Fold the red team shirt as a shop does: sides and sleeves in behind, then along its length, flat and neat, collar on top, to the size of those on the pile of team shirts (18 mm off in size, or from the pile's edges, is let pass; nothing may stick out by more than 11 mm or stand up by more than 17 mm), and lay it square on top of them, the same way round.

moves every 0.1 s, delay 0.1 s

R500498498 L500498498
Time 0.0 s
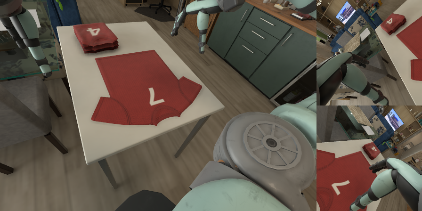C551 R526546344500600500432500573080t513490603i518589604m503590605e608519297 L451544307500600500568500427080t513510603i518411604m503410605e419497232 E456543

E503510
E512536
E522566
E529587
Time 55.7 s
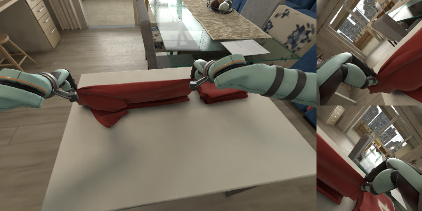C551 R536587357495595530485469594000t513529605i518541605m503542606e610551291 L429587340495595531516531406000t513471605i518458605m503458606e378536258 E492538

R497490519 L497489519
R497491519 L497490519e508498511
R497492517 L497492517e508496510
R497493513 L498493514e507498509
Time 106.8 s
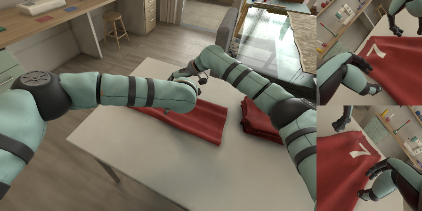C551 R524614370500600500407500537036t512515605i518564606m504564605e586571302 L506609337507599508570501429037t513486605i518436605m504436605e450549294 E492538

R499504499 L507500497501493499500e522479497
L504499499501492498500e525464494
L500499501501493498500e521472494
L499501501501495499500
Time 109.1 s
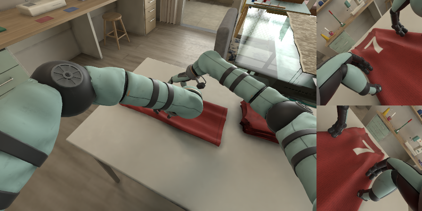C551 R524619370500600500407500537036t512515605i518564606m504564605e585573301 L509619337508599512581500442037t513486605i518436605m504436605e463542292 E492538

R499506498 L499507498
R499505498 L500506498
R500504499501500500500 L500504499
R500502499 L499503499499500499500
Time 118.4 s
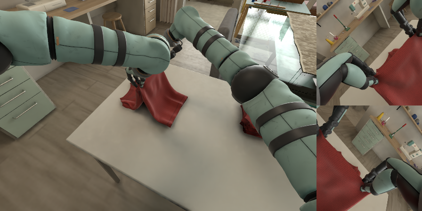C551 R500590381500600500407500537001t512527605i518540605m503542605e556554310 L484589349508599511581500442001t514471605i518458605m504457605e440523291 E492538

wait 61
R500496498 L499496498
R500493498 L499493498
R500489497 L500490499
R500486497 L500487498
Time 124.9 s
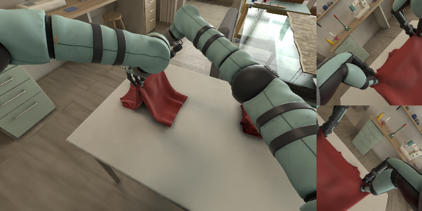C551 R500589381500600500407500537001t512527605i518541605m503542605e556553310 L484588349508599511581500442000t514471605i518458605m504457605e440522291 E492538

R500482497 L500483498
R501479497 L500479498501500500500
R501477497 L500477498
R501477497 L501477498i496529482
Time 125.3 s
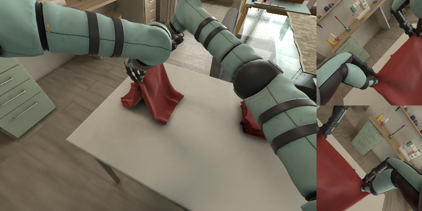C551 R500582381500600500407500537001t512527605i518541605m503542605e556550311 L485582349508599511581500442000t514471605i518458605m504457605e440519289 E492538

R500477497 L501478498
R501478496 L501478497
R502477495500500500500 L501478496t506457472i496529481m500514491
R503478495 L503478496t506456472
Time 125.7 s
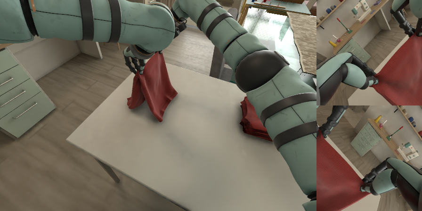C551 R501572381500600500407500537001t512527605i518541605m503542605e555543311 L485571348508599512581500442000t514471605i518458605m504457605e440512287 E492538

R504478493 L505479494
R507479491 L506479492
R508480490 L507480491
R508482489 L508482491
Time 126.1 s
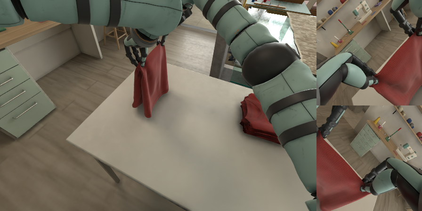C551 R503563378500600500407500537001t512527605i518541605m503542605e559540310 L488563346508599512581500442000t514470605i518458605m504457605e442507284 E492538

R508485490e511493499 L507485492
R507488492e507494500 L506487493
R504490494e502496500 L504491494
R502493495 L502493496
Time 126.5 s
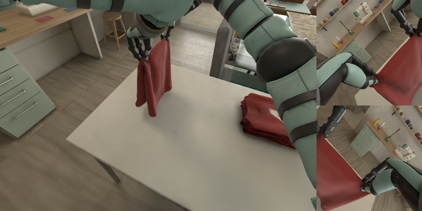C551 R506557376500600500407500537001t512527605i518541605m503542605e563538310 L490557343508599512581500442000t514470605i518458605m504457605e444505283 E492538

R501496497
hold
hold
hold
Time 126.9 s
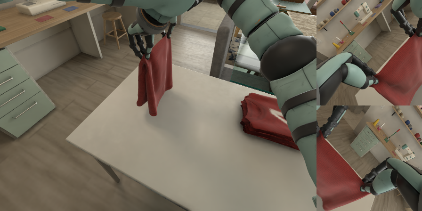C551 R507556375500600500407500537001t512527605i518541605m503542605e564538310 L491556342508599512581500442000t514470605i518458606m504457605e445504282 E492538

hold
hold
hold
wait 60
R500497497500501500500 L498498498500501500500
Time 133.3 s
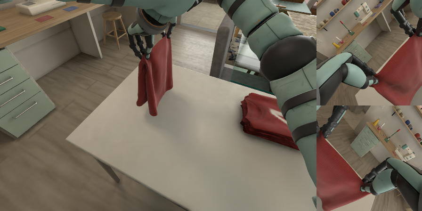C551 R507556375500600500407500537001t512527605i518541605m503542605e564538310 L491556342508599512581500442000t514470605i518458606m504457605e445504282 E492538

R500497495500503500500 L497497497500503500500
R499496494501505501500 L494496496501505500500
R499495492501506501500 L492495496501506501500
R499493490501508501500 L490494496501508501500
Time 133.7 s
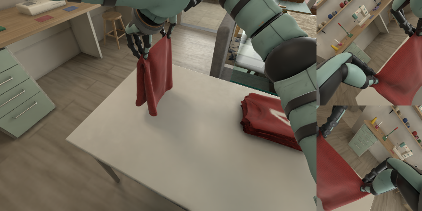C551 R507555373499600501409499542001t512527605i518541605m503542605e567538310 L490555342508599512578501437000t514470605i518458606m504457605e442503282 E492538

R499493489501510501500 L488493496501510501500
R498493487501511501500 L487492496501511501500
R498493487501511501500 L487492496501511501500
R498492487501511501500 L486493496501511501500
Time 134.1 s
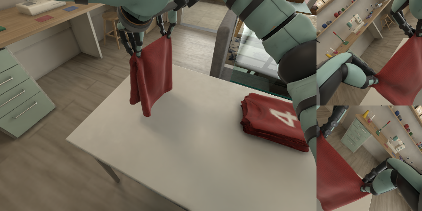C551 R506552368498600503418497557001t511527605i518540605m503543605e575538308 L484552341508599512566504425000t514470605i518458606m504458605e431503281 E492538

R498492486501512501500 L487493496501512501500
R498492486501512501500 L487492496501512501500m500514492
R498492486501511501500 L487492496501512501500
R498492486501511501500i496472482 L488492497501511501500
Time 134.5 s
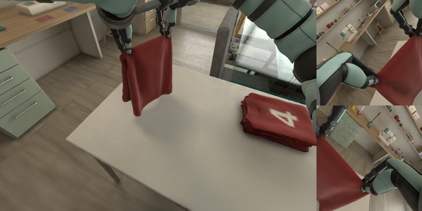C551 R506550363497600505428495569001t510527605i518540605m503543605e579536307 L479550339509599513553506415000t515470605i518458606m504458605e422504279 E492538

R497492485501512502500 L489493497501511501500
R497492485501512501500 L489493497501512501500
R497492486501511501500 L489492498501512501500
R496493486501511501500t510547471 L489492498501511501500
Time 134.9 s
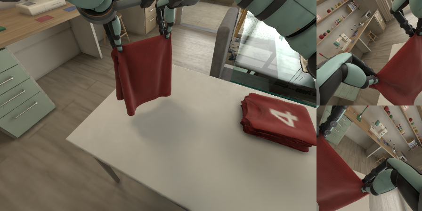C551 R505547357496600508443492582001t509527605i518539605m503543606e583531305 L474547339509599513535509407000t515470605i518458606m504459604e411508276 E492538

R497493486501510501500 L490493498501510501500
R498493488501509501500m502484490 L492494498500509500500
R498494490501507501500i495473481 L494495498500507500500
R498496493500505500500 L496496499501505501500
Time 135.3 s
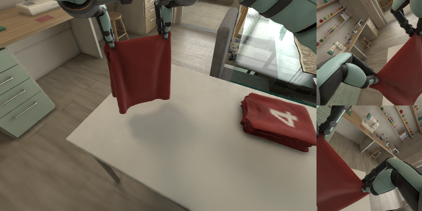C551 R504545353496599510454489588001t509527605i518539605m503543606e583528304 L471545339510599512523509403000t515470605i518458606m504459604e406510275 E492538

R499497495500503500500 L498497499501504500500
Rm502483490 L499498499500502500500
R500498498
hold
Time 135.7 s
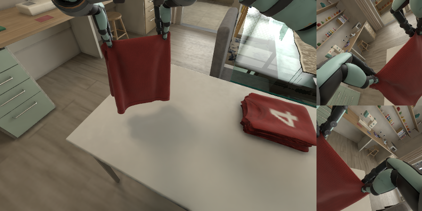C551 R503545351496599510458489590001t509527605i518539604m503544606e583526304 L470544339510599512519510402000t515470605i518457606m504459604e404511274 E492538

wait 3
R500498499 L501499498
R500498500
L500498498
hold
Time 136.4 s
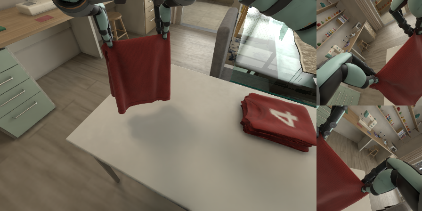C551 R503545352496599510458489590001t509527605i518539604m503544606e582526304 L470545338510599512519510402000t515470605i518457606m504459604e404511274 E492538

hold
hold
hold
B497498500
B490496501
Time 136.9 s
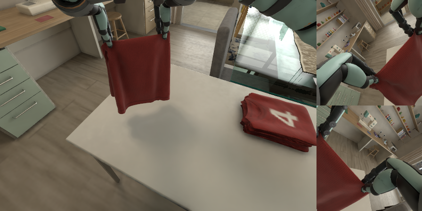C551 R503545352496599510458490590001t509527605i518539604m503544606e583526303 L470545338510599512519510402000t515469605i518457606m504459604e404511273 E492538

B482492502
B475488503
B467485504
B460482504
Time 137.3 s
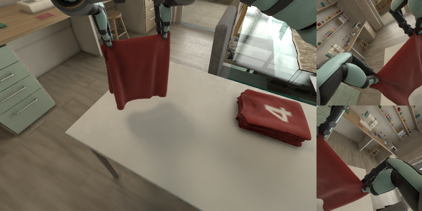C551 R503544351496599510458489590001t509527605i518539604m503544606e583525303 L470544338510599512519510402000t515470605i518457606m504459604e404511273 E492538

B454479505
B449477506
B445475506
B442473506
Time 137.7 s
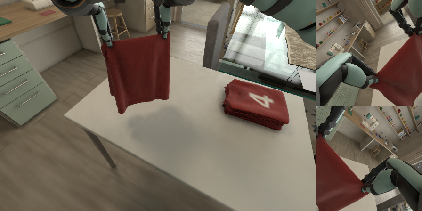C551 R503544351496599510458489590001t509527605i518539604m503544606e583526303 L470544338510599512519510402000t515470605i518457606m504459604e404511273 E492538

B439472506
B437472507
B437472507
B438472507
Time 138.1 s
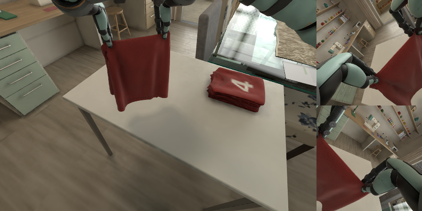C551 R503545352496599510458489590001t509527605i518539604m503544606e581526307 L470544338510599512519510402000t515470605i518457606m504459604e402511277 E492538

B440472506
B443474506
B447476506
B452478505
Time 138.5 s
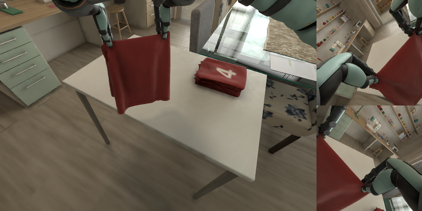C551 R503545352496599510458489590001t509527605i518539604m503544606e582526305 L470544339510599512519510402000t515470605i518457606m504459604e404511275 E492538

B457480505
B463483504
B471487503
L499499500 B479490502
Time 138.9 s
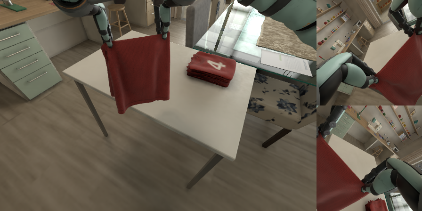C551 R503544352496599510458489590001t509527605i518539604m503544606e581526306 L470544339510599512519510402000t515470605i518457606m504459604e403512277 E492538

B486494502
B494497501
B499496502
B499491505
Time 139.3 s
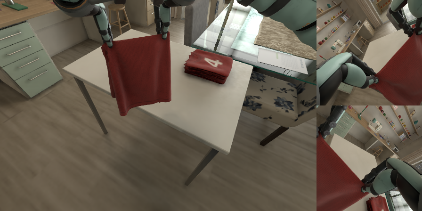C551 R503545352496599510458489590001t509527605i518539604m503544606e582526305 L470545339510599512519510402000t515470605i518457606m504459604e404512275 E492538

B497484508
B496477512
B496470516
B495464519
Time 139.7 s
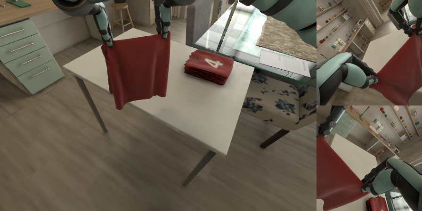C551 R504544352496599510458489590001t509527605i518539604m503544606e584526304 L470544338510599512519510402000t515470605i518457606m504459604e405511274 E492538

B493458522
B493452525
B493446528
B492442530
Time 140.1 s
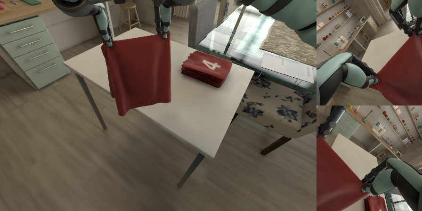C551 R503544352496599510458489590001t509527605i518539604m503544606e583526304 L470545338510599512519510402000t515470605i518457606m504459604e405511274 E492538

B491438532
B490435534
B490433535
B490432536
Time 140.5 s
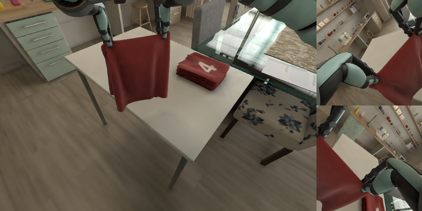C551 R503545352496599510458489590001t510527605i518539604m503543606e580526303 L470545338510599512519510402000t515470605i518457606m504459604e401511276 E492538

B491430537
B491429537
B490430536
B490431536
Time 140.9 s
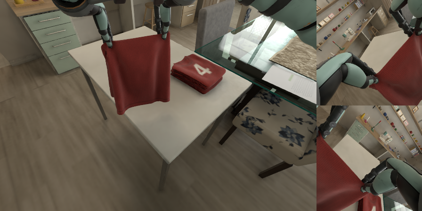C551 R503545352496599510458489590001t510527605i518539605m503543606e582526304 L470545339510599512519510402000t515469605i518457606m504459604e404511274 E492538

B491433535
B491436534
B491439532
B491443529
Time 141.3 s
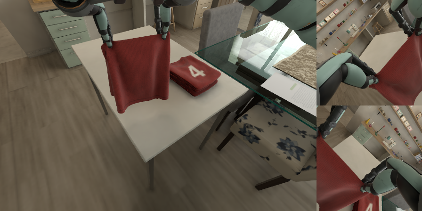C551 R503545352496599510458489590001t510527605i518539605m503543606e580526303 L470545339510599512519510402000t515469605i518457606m504459604e401511276 E492538

B492447527
B493452525
B494458522
B495465519
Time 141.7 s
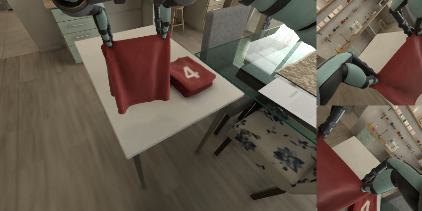C551 R503545352496599510458489590001t511527605i518539605m503543606e580526304 L470544339510599512518510402000t514469605i518457606m504459604e402511275 E492538

B495471516
B496477512
B498484508
B499491504
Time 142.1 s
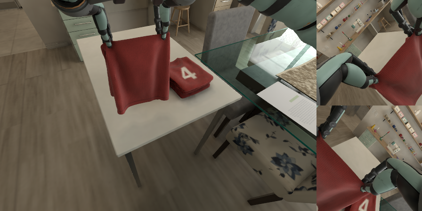C551 R503545352496599510458489590001t511527605i518539605m503543606e581526304 L470544339510599512519510402000t514469605i518457606m504459605e402511274 E492538

hold
hold
hold
hold
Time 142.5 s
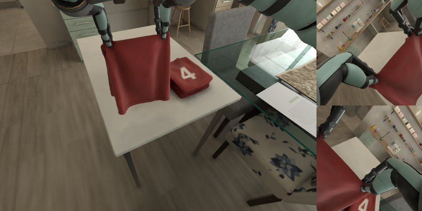C551 R503545352496599510458489590001t511527605i518539605m503543606e583526304 L470545338510599512519510402000t514469605i518457606m504459605e404511274 E492538

hold
hold
hold
hold
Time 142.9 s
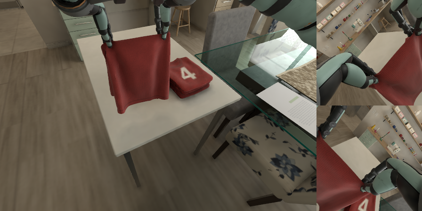C551 R503545352496599510458489590001t511527605i518539605m503543606e582526304 L470545338510599512518510402000t514469605i518457606m504459605e404511274 E492538

hold
hold
hold
hold
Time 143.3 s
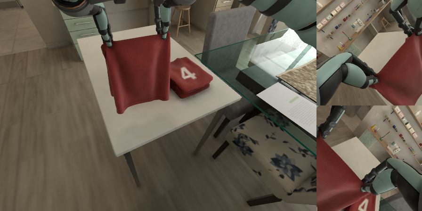C551 R503545352496599510458489590001t511527605i518539605m503543606e583526304 L470545338510599512518510402000t514469605i518457606m504459605e404511274 E492538

hold
hold
hold
hold
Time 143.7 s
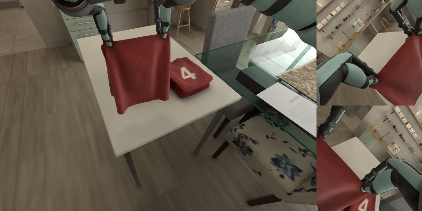C551 R503545352496599510458489590001t511527605i518539605m503543606e583526304 L470545338510599512519510402000t514469605i518457606m504459605e404511274 E492538

hold
hold
hold
hold
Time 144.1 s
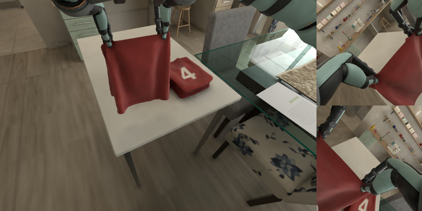C551 R503545352496599510458489590001t511527605i518539605m503543606e583526304 L470545338510599512519510402000t514469605i518457606m504459605e404511274 E492538

hold
hold
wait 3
B502497501
B506489504
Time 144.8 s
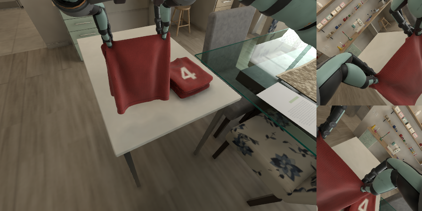C551 R503544352496599510458489590001t511527605i518539605m503543606e583526304 L470545338510599512519510402000t514469605i518457606m504459605e404511274 E492538

B510479507
B515469510
B520461513
B524454516
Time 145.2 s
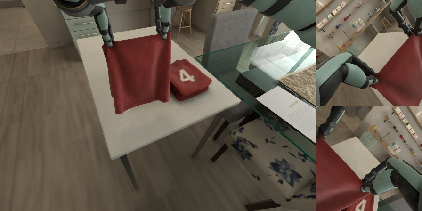C551 R504544352496599510458489590001t511527605i518539605m503543606e586526307 L471545339510599512518510402000t514469605i518457606m504459605e408511276 E492538

B527449517
B529445518
B531443520
B531442520
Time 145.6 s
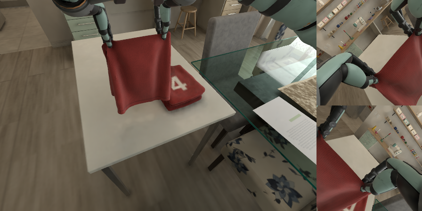C551 R503545352496599510458489590001t511527605i518540605m503543606e585526307 L470545339510599512519510402000t514469605i518457606m504459605e407511276 E492538

B530443519
B528447518
B526451516
B522457514
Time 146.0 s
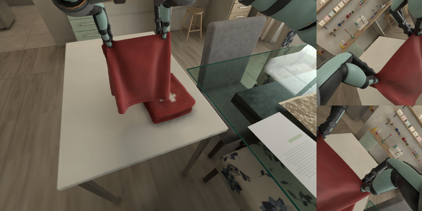C551 R503545352496599510458489590001t511527605i518540605m503543606e582526303 L470545338510599512518510402000t514469605i518457606m504459605e403511273 E492538

B518465512
B514474509
B509484506
hold
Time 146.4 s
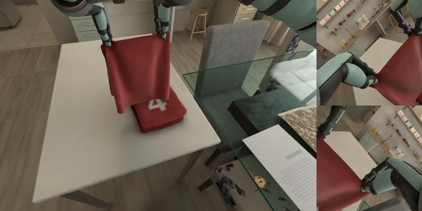C551 R503545351496599510458489590001t511527606i518540605m503542606e581526304 L469544338510599512518510402000t514469605i518457606m504459605e403511273 E492538

hold
hold
hold
hold
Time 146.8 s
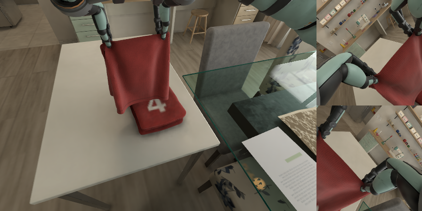C551 R503544352496599510458489590001t511527606i518540605m503542606e583526304 L470544338510599512519510402000t514469605i518458606m504459605e405511274 E492538

hold
hold
hold
hold
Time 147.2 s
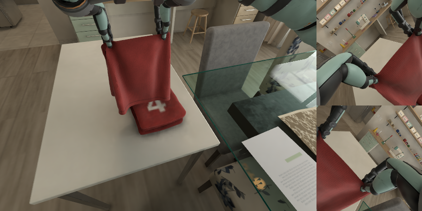C551 R503545352496599510458489590001t511527606i518540605m503542606e582526304 L470545338510599512519510402000t514469605i518458606m504459605e404511274 E492538

hold
hold
hold
hold
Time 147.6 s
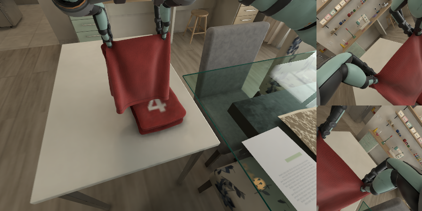C551 R503544352496599510458489590001t511527606i518540605m503542606e583526304 L470545338510599512519510402000t514469605i518458606m504459605e404511274 E492538

hold
hold
hold
hold
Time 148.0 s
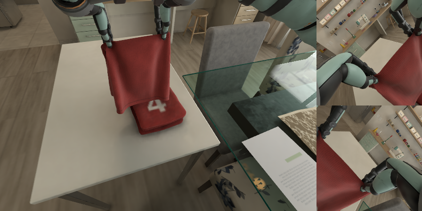C551 R503545352496599510458489590001t511527606i518540605m503542606e583526304 L470545338510599512518510402000t514469605i518458606m504459605e404511274 E492538

hold
hold
hold
hold
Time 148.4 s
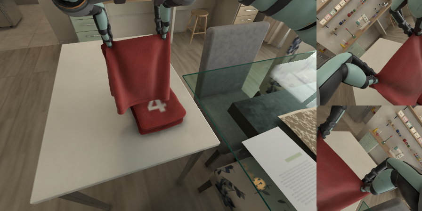C551 R503545352496599510458489590001t511527606i518540605m503542606e583526304 L470545338510599512519510402000t514469605i518458606m504459605e404511274 E492538

hold
hold
hold
hold
